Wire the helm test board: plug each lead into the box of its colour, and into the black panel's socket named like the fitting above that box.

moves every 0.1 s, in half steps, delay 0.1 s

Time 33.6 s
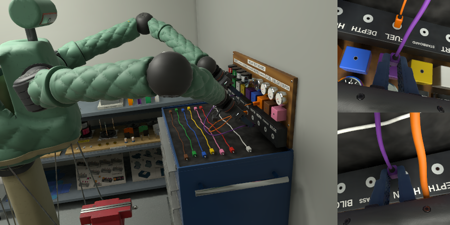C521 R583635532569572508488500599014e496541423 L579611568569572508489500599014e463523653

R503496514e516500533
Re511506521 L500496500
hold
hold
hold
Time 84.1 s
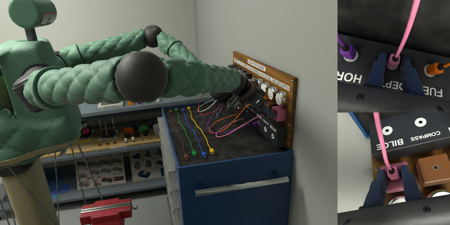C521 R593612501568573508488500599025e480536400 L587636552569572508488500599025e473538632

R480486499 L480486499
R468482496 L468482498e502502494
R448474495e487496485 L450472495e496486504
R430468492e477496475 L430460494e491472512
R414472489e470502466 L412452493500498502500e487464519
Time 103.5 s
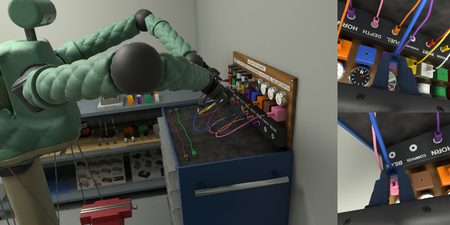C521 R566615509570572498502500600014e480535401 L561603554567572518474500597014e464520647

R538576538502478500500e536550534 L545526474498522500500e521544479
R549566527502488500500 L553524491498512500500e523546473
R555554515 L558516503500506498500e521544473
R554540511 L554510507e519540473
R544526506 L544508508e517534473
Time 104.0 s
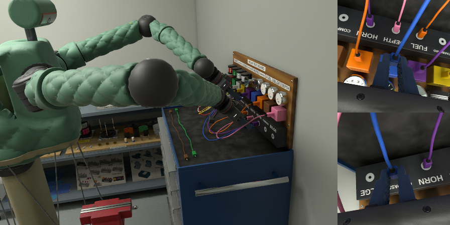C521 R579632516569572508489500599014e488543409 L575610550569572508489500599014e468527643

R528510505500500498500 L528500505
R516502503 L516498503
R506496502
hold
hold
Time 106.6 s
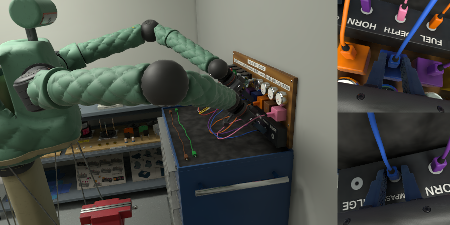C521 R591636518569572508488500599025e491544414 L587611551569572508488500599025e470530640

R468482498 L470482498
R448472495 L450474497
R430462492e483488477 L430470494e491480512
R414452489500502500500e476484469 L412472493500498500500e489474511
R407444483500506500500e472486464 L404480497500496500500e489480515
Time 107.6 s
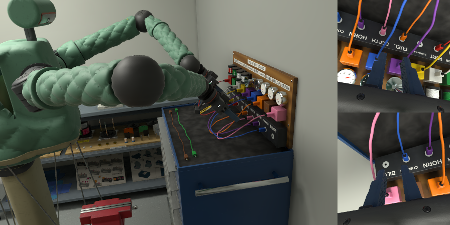C521 R559614507569572496506499600025e477536397 L553604557566572520471501596025e462518651

R460482470500542500503 L448500583500460500503e491500520
R453490477500540500500 L439498589500460502500e486500529
R447494485500540500500 L433496591502460502500e484502535
R442496491498542500500 L429496596502458500500e480502541
R440498497498542500500 L429498598500458500500e478504543
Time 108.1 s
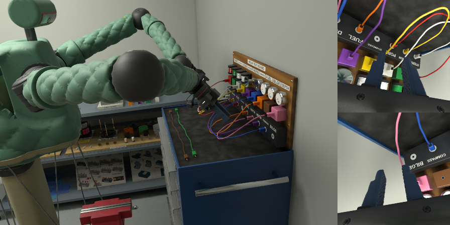C521 R548611501563572472541499591028e480534401 L539605578555572542440500580028e456515662

R438500501498540500500 L429500600500460500500e476504545
R440502505500540500500 L431502596500460502500e476508547
R440510507500540502500 L429514592500460502500e480518543
R439520509500542502500 L429526588502458502500e484526541
R440532507500540500500 L432542577502460500500e492536532
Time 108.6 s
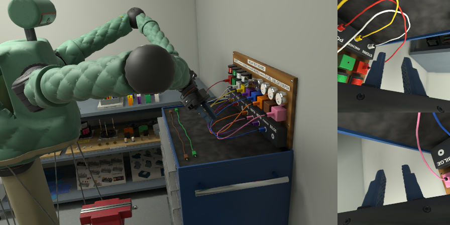C521 R533613501549572451571500571028e487535411 L521607603537572558416500554028e448516675

R440546505500540500500 L432558569500458500500e496546530
R444558501500540500500e535516552 L437574559500460500500e505560520
R450566499498540500500e535510556 L443584549500460502500e511566517
R456568500500540500500e532526548 L450586537500460502500e518572507
R464564498500540502500e524542533 L460576528500460500500e518566503
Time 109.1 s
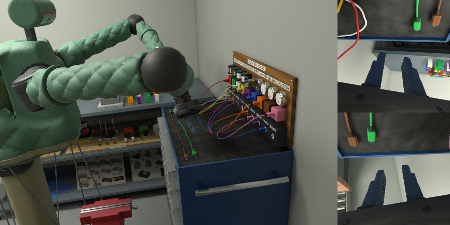C521 R519628501529572436591500541028e495540421 L506625618514572568402500520028e448529682

R474550497500538500500e520526531 L471564519502462500500
R480538495500534500500e518504535 L480548509502466500500
R488524497500526500500e515500529 L486532503500474500500
R492514500500516500500 L492518502498484500500
R494504502500508500500 L496508502498492500500
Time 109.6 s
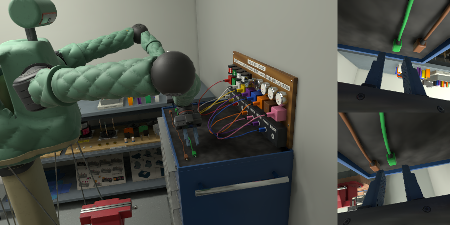C521 R514640500508572431599500512028e498542426 L500639622493572569400499490028e450539681

R498498502
hold
R498498502
L498500502
R498500500500498500500 L498502504
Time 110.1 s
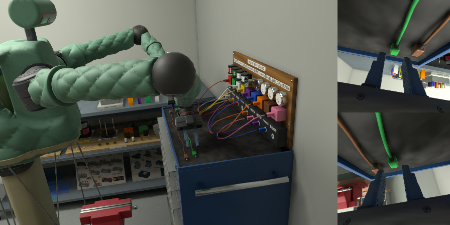C521 R514640501508572431599500511028e498543427 L500640622492572569401499489028e450540681

R498506496 L498506506502502498500
R499514490500496500500 L495514510
R501520486 L495522514500502500500
R501520486 L495522516
R500516492 L497516512
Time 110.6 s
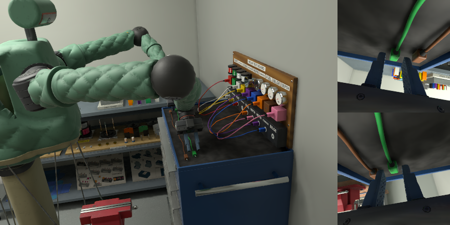C521 R515644498509572431599500513028e497545425 L500644624493572569400500490028e450542682

R498508496 L498508508
hold
R496498500 L496498502
R496498500500500498472 L496498502500500500472
hold
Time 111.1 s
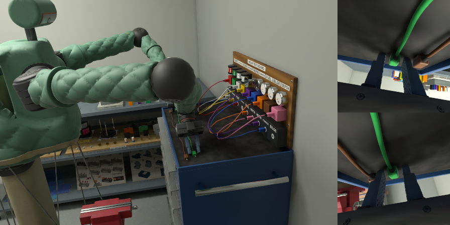C521 R515646497509572431599500513028e497546424 L500646625493572569400500490020e450543683

R498496502500500500500
hold
hold
hold
hold
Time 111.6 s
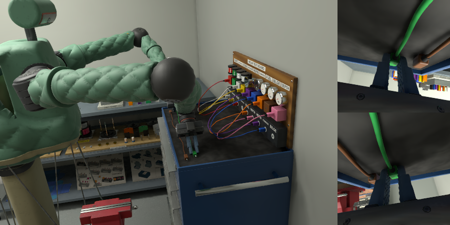C521 R515646497509572431599500513014e497546424 L500646625493572569400500490014e450543683

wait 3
R498484502 L498484500
R496468504500496500500 L498468498500504498500
R496450508500486500500 L498448494500514498500
R495440514500476500500 L499436490500524500500e494456496
R499436522500466500500e498458508 L501432488500534500500
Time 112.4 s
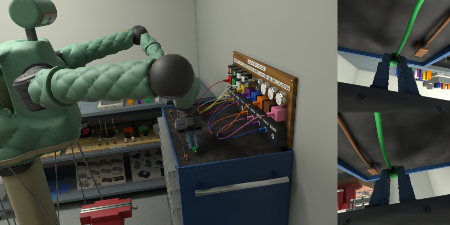C521 R515638498515572433597500522014e496541423 L500637624500572570400500500014e448536684

R503438528500462500500 L507434486500538500500
R510440539498460498500 L514436493500540500500
R517438549500460500500 L524430499500540500500e478452509
R527436562500460500500 L534430506500540500500e471450514
R534432570500460500500 L541426512500540500500e467454518
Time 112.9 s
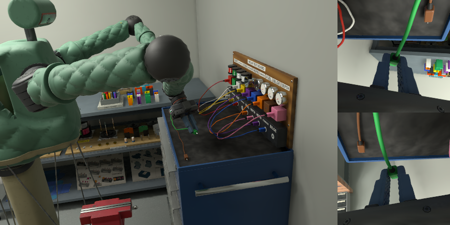C521 R519622509538572442583500555014e495529426 L506619622524572565406500535014e441522686

R540436576500460500500 L547430519500538500500e463464526
R548436583500462498500 L555430523500538500500e463470526
R551442589500462498500 L561434521500538500500e465476524
R555446589500464500500 L563440519498536498500e469484522
R559452591500462500500 L569446518500536498500e475492521
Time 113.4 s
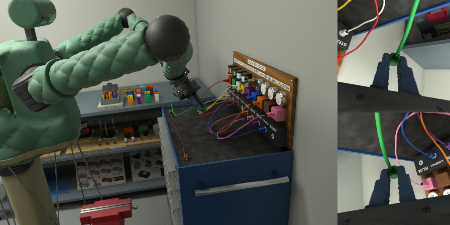C521 R534606533556572460558501582014e497519437 L523601627546572552425500567014e430512693

R561458593500462498500 L571454516500538500500e481498517
R561466595502462498500 L572462508500540500500e489504511
R561474595502460500500 L572470500500540498500e498510508
R557486591500458500500 L571482490500540498500e508518502
R554500583500458500500 L565494479498540500500e514524499
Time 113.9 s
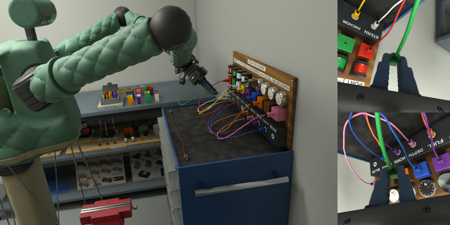C521 R548599555566572479529501596014e499515448 L540594628560572535450499587014e426511697

R546516577502458500500 L558504467498540500500e520528495
R538530570502460498500 L550512459500540498500e526530491
R533548562502460498500 L547520450500540498500e533532486
R533566556502464500500 L547530452500536500500e539538482
R538586538502474500500 L546538468498526500500e541542480
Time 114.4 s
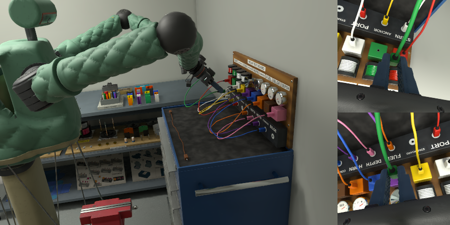C521 R560611575569572505492500600014e503522454 L556600618569572511485499599014e431517695

R541596520500486500500 L545542484498514500500e543540476
R550598511 L552542499e546542472
R555584513 L558536503e548540466
R551566525 L552526505e546538466
R540546534 L542516504e538528470
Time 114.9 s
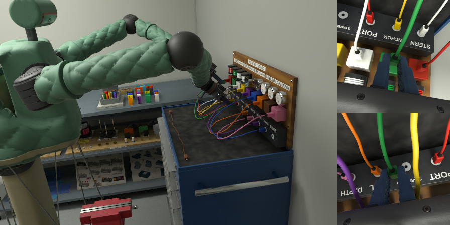C521 R573632579569572508488500599014e508536463 L569610618569572508489500599014e439524690

R524524533 L530506504
R513508525 L516500503
R503498512 L504498500
hold
hold
